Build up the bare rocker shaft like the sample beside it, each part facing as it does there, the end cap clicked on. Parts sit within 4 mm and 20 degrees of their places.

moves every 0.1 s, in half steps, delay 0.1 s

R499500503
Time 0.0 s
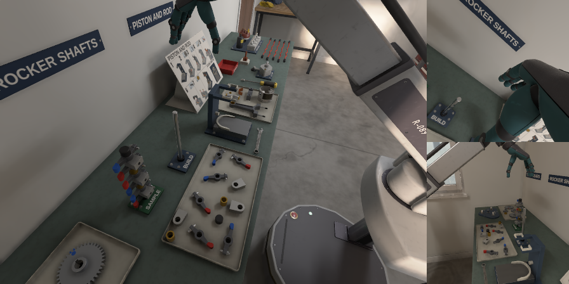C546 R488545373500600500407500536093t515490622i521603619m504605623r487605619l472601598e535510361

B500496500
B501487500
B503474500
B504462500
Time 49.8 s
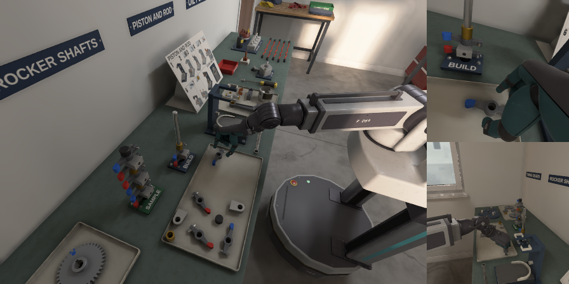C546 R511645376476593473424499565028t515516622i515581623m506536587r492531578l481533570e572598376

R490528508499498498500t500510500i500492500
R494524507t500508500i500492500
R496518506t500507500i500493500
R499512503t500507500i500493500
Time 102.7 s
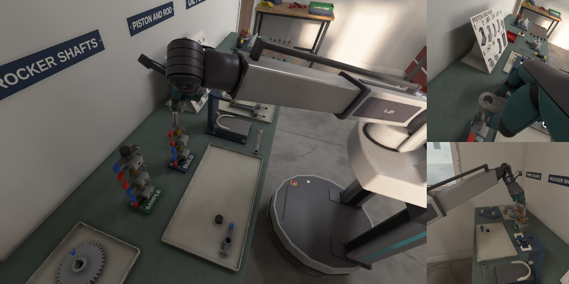C546 R475587370466593512534500594009t515526622i516567623m507533570r492529564l483531556e510548343

hold
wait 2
R501500502
R502502499
R501506497
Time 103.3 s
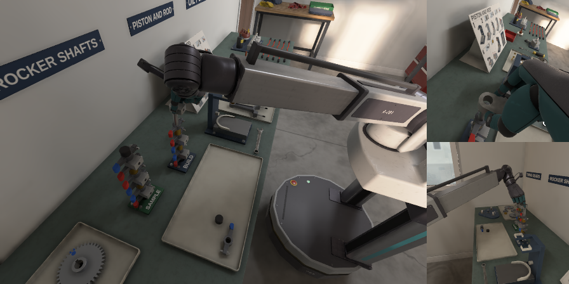C546 R475589370466593513535500594009t515526622i516567623m507533570r492529564l483531556e509550343

R500508500
R499510503t503517495
R499510503
R501510502
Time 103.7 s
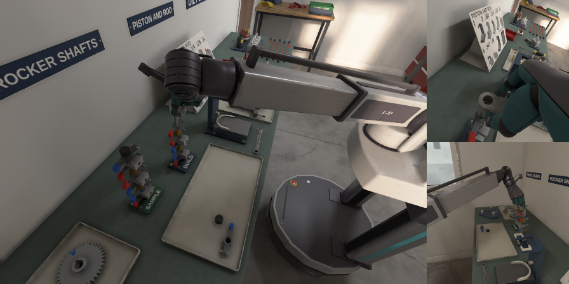C546 R475591369466593513534500594009t515526622i516567623m507533570r492529564l483531556e509552342

R501510502
hold
hold
hold
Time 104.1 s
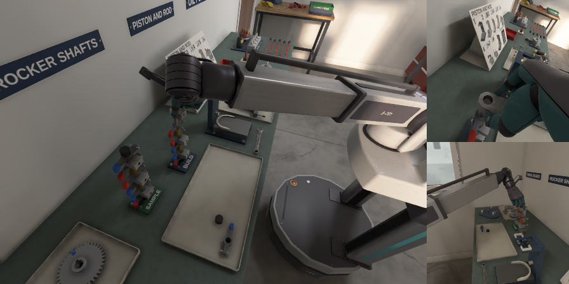C546 R475593369466593513534500594009t516525622i516567623m507533570r492529564l483531556e509554342

R501524502
R501546502498502501500
R499544503
R500532504
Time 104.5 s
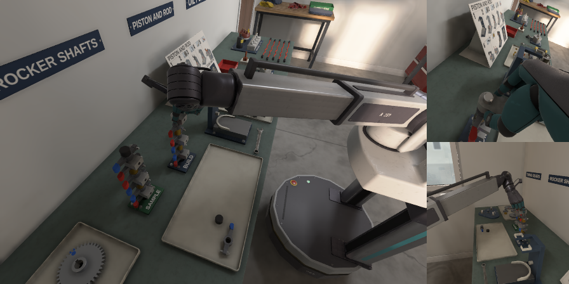C546 R475599369466593512535500594009t516526622i516567623m507533570r492529564l483531556e509558343

R501516504
hold
R499500503
hold
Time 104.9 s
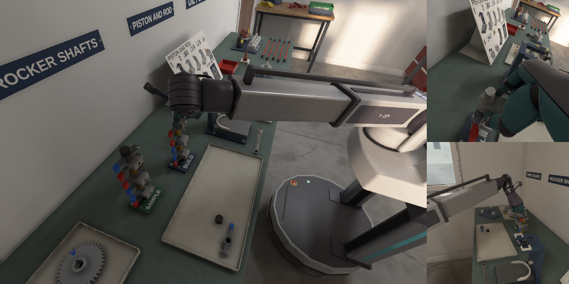C546 R475602369466593512535500594009t516525622i516566623m507533570r492529564l483531556e509562343

hold
hold
R501500502t501509498i501491499
R501502502t499500500i499500500r500500501
Rt500499500i500501500r500500501
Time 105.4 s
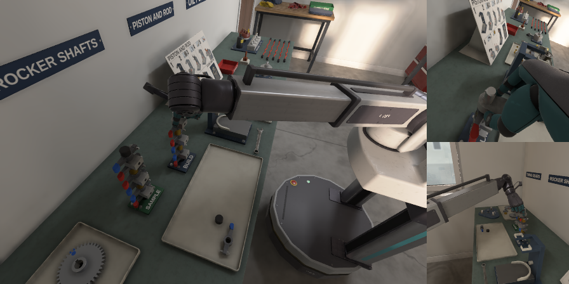C546 R475603369466593512535500594009t516525622i516567623m507533570r492529564l483531556e509562343

Rr500500499
R499498503t500500499i500501500r500500499
R499494503t500499500i500501500
R503484501t500496500i500505500m500500501r500500501
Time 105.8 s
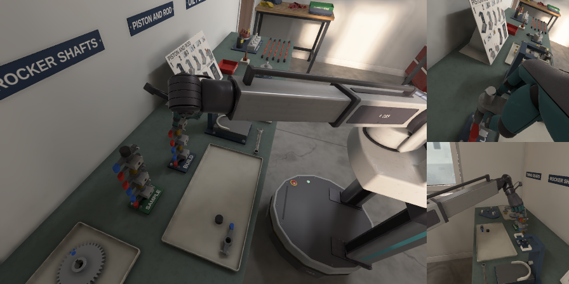C546 R475603369466593512535500594012t516523622i516568623m507533570r493529564l483531557e509562343

R508476499500496500500t500492500i500509500m500502505r499500503l500500502
R516474491500490500500i500510500m500501510r499501509l499500509
R526476483500486500500m499502512l500499508
R533484474500480500500r500501506l500501508
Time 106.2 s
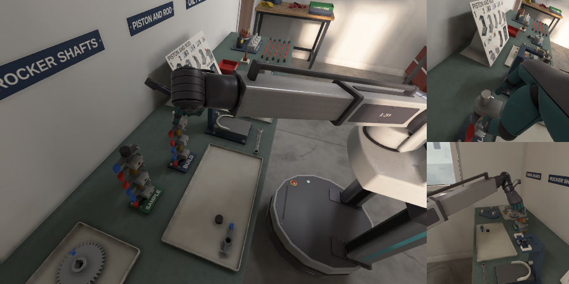C546 R477598368466593511532500595023t516517622i516577623m507534575r492529569l483531560e512559342

R538496461500472500500i499501500m500502504r500502504
R546512443500462500500t499500500m500501503r500501503l500502505
R551526428500454500500m500501503r499501503l500501502
R553536421500450500500l500501502
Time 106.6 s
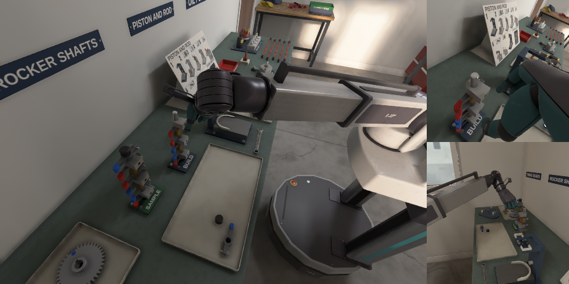C546 R485598359464593504511500599028t515515622i515580623m507536584r492531576l482532568e527558337

R550542420498448501500m500501502l500500502
R547548419498448501500
R547550419500448500500
R545552420497450499500
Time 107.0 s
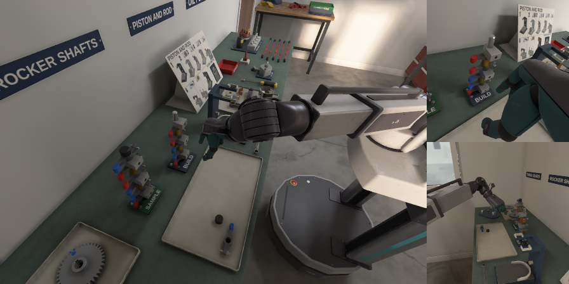C546 R496607340465593490472499596028t515515622i515580623m506536586r491531579l482532570e547567330

R544556420497450499500
R541558419498450501500
R539562420500450500500
R537562421499450498500
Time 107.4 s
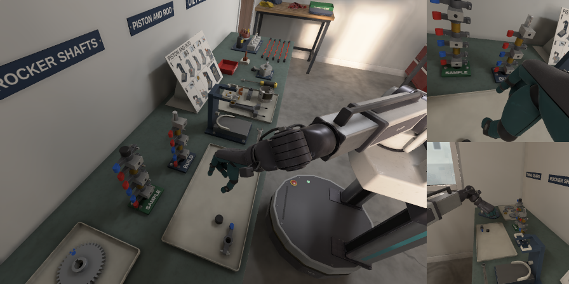C546 R505617323470593479442499581028t515515622i515580623m506537587r491531579l482532570e563578325

R535564421497452499500
R533564427497454499500
R530562434497458499500
R519552451497470499500
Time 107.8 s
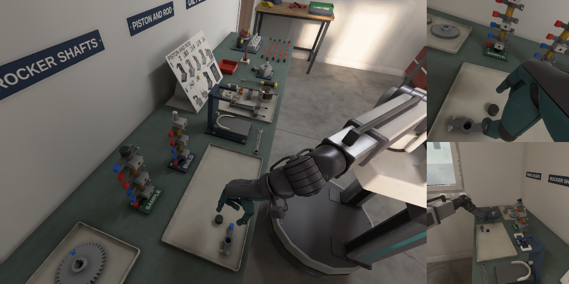C546 R515633302481593470414499551028t515515622i515580623m506537587r491531579l482532570e571589321

R510538470497480499500
R504522488
hold
hold
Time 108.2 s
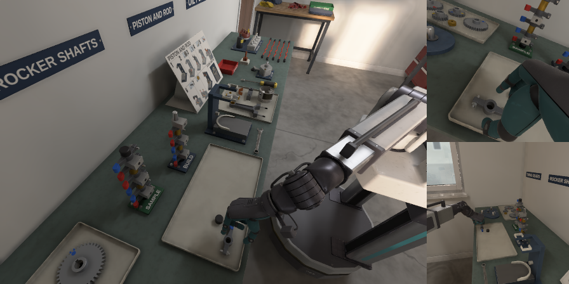C546 R519642294487593466407500536028t515515622i515580623m506537587r491531579l482532570e573597319

R497500503500500500500
hold
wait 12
R493512505i500504500
R485526506t500504500i500501500
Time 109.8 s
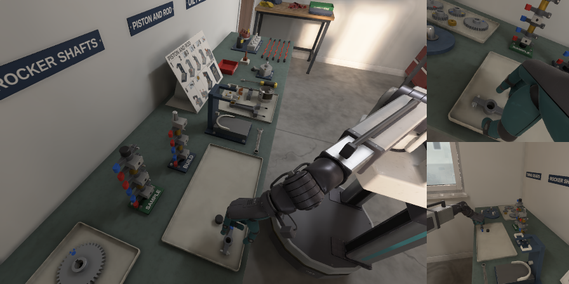C546 R518642294487593466407500536028t515515622i515580623m506537587r491531579l482532570e573597319

R483532507500498500500t500507500i500496500
R487530505t500510500i500492500
R491524506t500508500i500492500
R495520504i500493500
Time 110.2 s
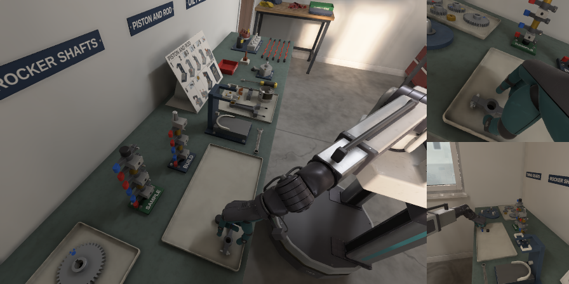C546 R515649295487593466406500535020t515521622i515577623m506537587r491531579l482532570e570602320

R497512503t500505500i500492500
Rt500502500i500492499
R499500503t500499500i500497500
Rt501503498i501494499m500499499r500500498
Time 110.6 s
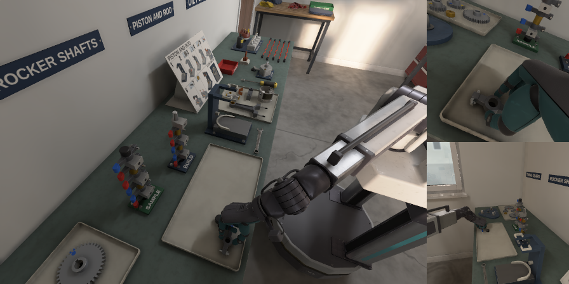C546 R515652296487593466406500535010t515527622i515567623m506537587r491531579l482532570e570604320

Rt501509497i501490498m500498496r501499496l501499497
Rt501505498i501494499m500498496
Rm500498496r500499496l502499496
Rt501506499m500498496r500499496l501499496
R499496503i501495499m500498496r500499496l501499496
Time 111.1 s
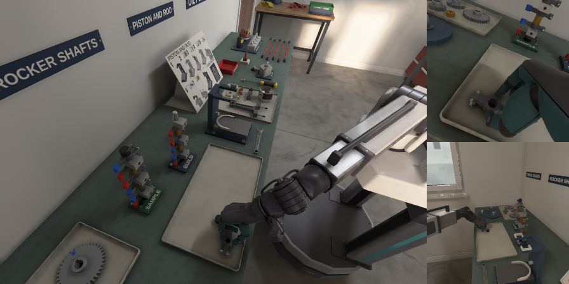C546 R515652296487593466406500535008t515527621i515565622m506535583r492531575l483531567e570605320

R498480505500498500500i501494499m500499496r500499496l501500497
R494460511500496500500m500499496r500499496l501500497
R482438526499490498500m500499496r500499496
R472420543499482498500t501507498i501493499m500499496r500499496l500500498
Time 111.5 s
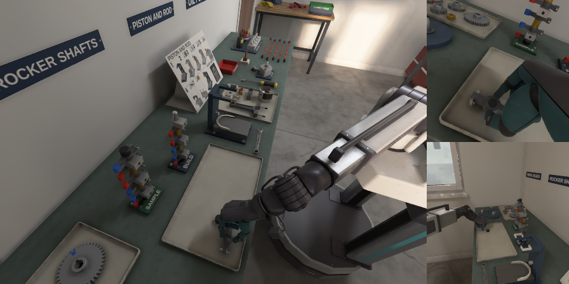C546 R514647296487593466406499534007t515527622i516565623m507533578r492529571l484530562e569601321

R464408555498476501500t501509498i501491499m500499496r500499496l500500498
R459406564498474501500t501510497i501490498m500500497r500499496
R456406567500472500500t501511497i501489498m500500497r500500496l500501498
R455408570500472500500t501513496i502487497
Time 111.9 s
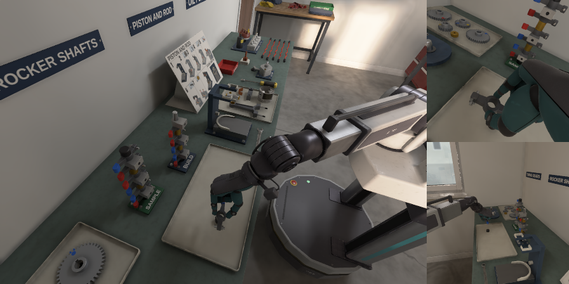C546 R507628308494593464402500518006t515527622i516565623m507532573r492528567l483530559e561585335

R453412572500470500500t501513497m500501498
R452416575500470500500r500501498
R452420579500468500500
R451424582498468501500
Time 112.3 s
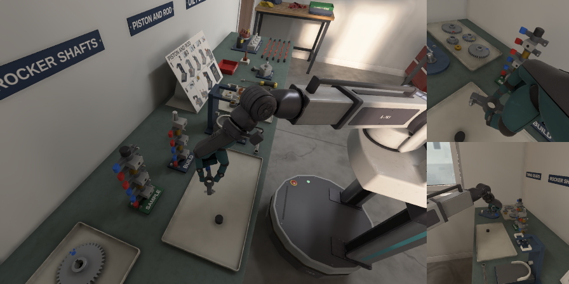C546 R498609323502593464400500496006t515527622i516564623m507533571r492529565l483531557e548569353

R448428585498468501500
R445434589500468500500
R444442591500468500500
R445448595500466500500
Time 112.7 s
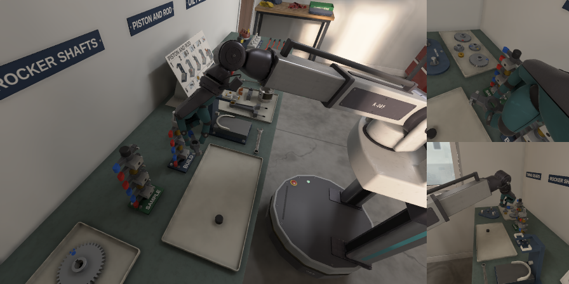C546 R487593342511593465404500471006t515527622i516564623m507533570r492529564l483531557e531555373

R446460597500466500500
R445472595500468500500
R454492579500474500500
R468510560500482500500
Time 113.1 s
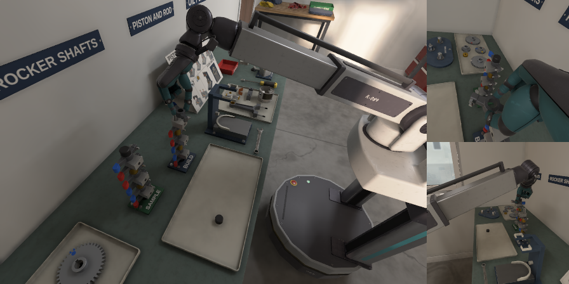C546 R475584363519593469415500447006t515527622i516564623m507533570r492529564l483531557e512546394

R482524537500490500500
R493530520500496500500
R497518508t503513496i501488498
R499504503
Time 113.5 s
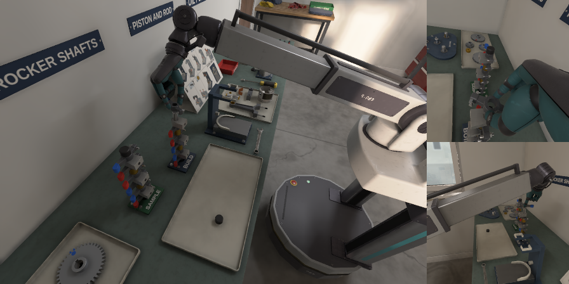C546 R470589371522593471420500440006t515527622i516564623m507533570r492529564l483531557e504550403

hold
hold
R501500502
R500502500
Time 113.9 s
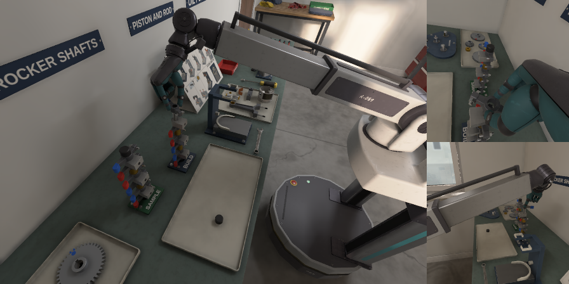C546 R470589372522593471420500440007t516527622i515564622m507533570r492529564l483531557e504551403

R500504500
R501508502
R501510502
R501510502
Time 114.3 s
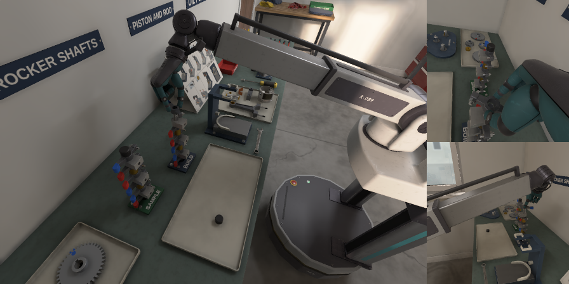C546 R470591371522593471420500440007t516527622i515564622m507533570r492529564l483531557e504552403

R501508502
R501508504t500513496
hold
R501500502
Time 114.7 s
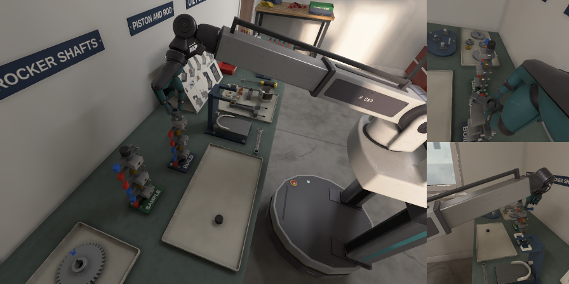C546 R470593371522593471420500440006t516527622i515564622m507533570r492529564l483531557e504554403

hold
hold
R501510502500496500500
R499520503500494500500
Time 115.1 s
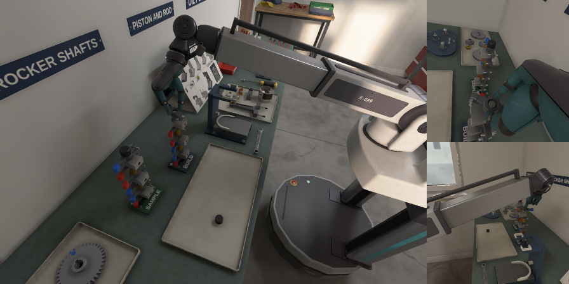C546 R470593371522593471420500440007t515527622i515564622m507533570r492529564l483531557e504554403

R499520503500494500500
R501514502500496500500
R501506502
hold
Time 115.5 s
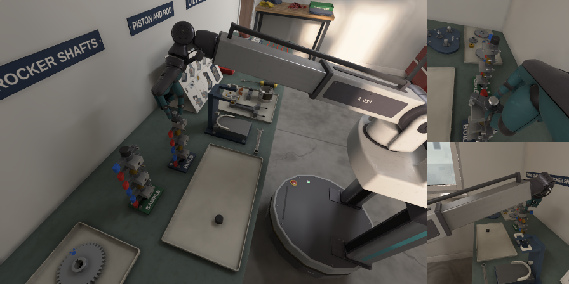C546 R470598371523593473423500437007t515527622i515564622m507533570r492529564l483531557e502558403

hold
R501500502t501510497i501492498
Rt500503499i500497499
Rt500499500i500499500r500500499
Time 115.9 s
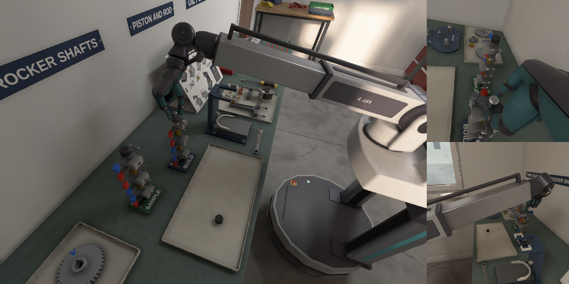C546 R470598371523593473423500437007t515527622i515565623m507533570r492529564l483531557e502558403

Ri500499500r500500501
Rt500499500i500501500r499500500
R500496504t500499500r500500499
R500488504t500497500i500503500r500500499
R498482505498504501500t500494500i500507500m500500504r500500503l500500503
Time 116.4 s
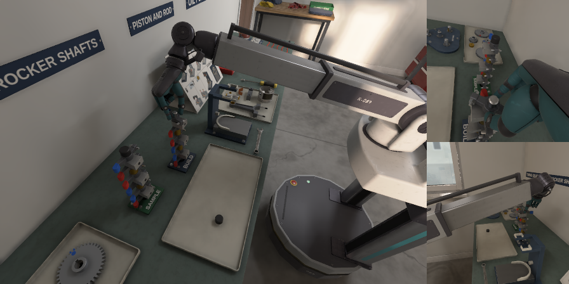C546 R470597371523593473423500437010t515525622i515567623m507533570r492529565l483531557e502558403

R497484508498510501500t500494500i500508500m500501506r499501506l500500504
R494490511500518500500t500497500m500502510l500500509
R488494518500528500500m500502507
R482496524500538500500m499502509r500501503l500501507
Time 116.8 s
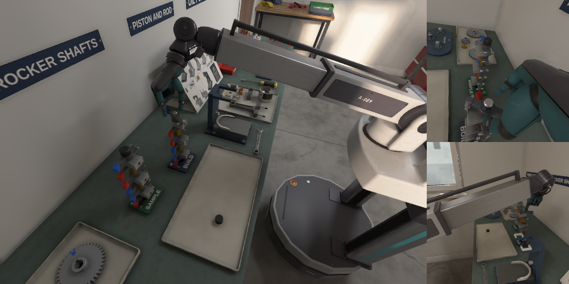C546 R469595373520593470417500445020t515519622i515574623m507534579r492530571l482531563e504556404

R481500527500544500500r500501503l500501506
R481502527500544500500m500501505r500501503l500502505
R485506523500534500500r500501503l500501502
R490508517501524502500l500501502
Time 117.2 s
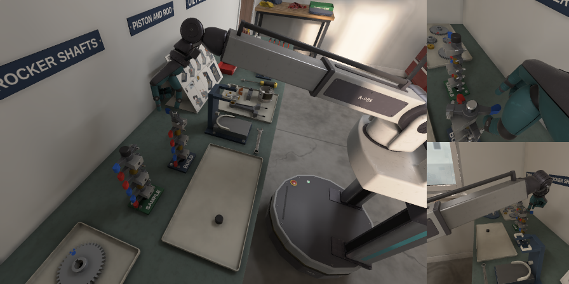C546 R464595378510593465404500473021t515519622i515575623m506536586r492531576l482532569e509556404

R493512509501514502500r500500502
R494514502500508500500
R480510493
R465504484
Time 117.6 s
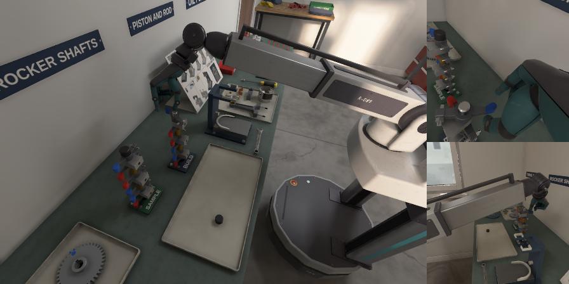C546 R462597379506593464401500483021t515519622i515575623m507536587r492532578l481532570e510558403

R466500475
R475500469
R487498467
R495498465
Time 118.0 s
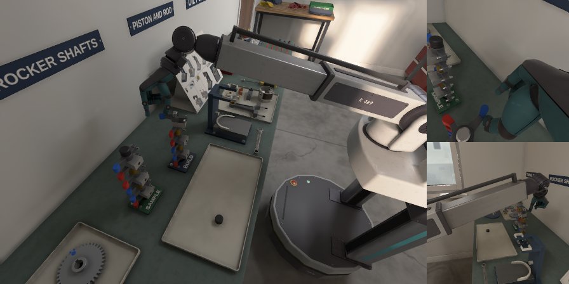C546 R455598373506593464401500483021t515519622i515575623m507536587r492532578l481532571e504558398

R503498469
R509500473
R513498478
R514498481t501501500
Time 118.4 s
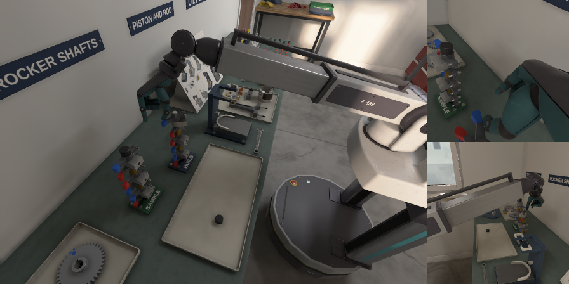C546 R456598365506593464401500483021t515519622i515575623m507536587r492532578l481532571e504558392

R511500489
R509500494
hold
hold
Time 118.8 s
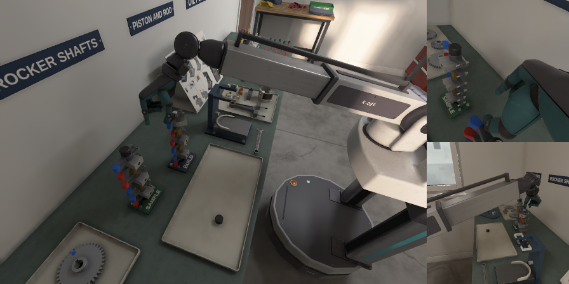C546 R458598363506593464401500483020t515520622i515575623m507536587r492532578l481532571e506558389

hold
hold
hold
hold
hold
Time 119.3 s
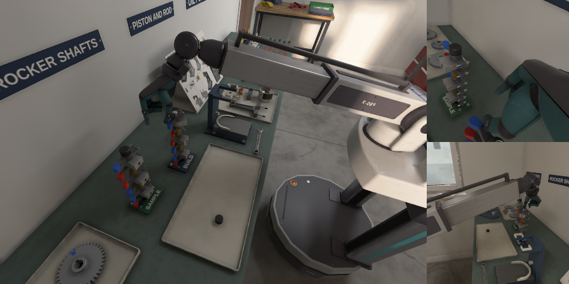C546 R458598363506593464401500483020t515520622i515575623m507536587r492532578l481532571e507558389

hold
hold
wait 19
R503486503500502500500t500502500i500498500
R507472506500504500500t500499500i500501500
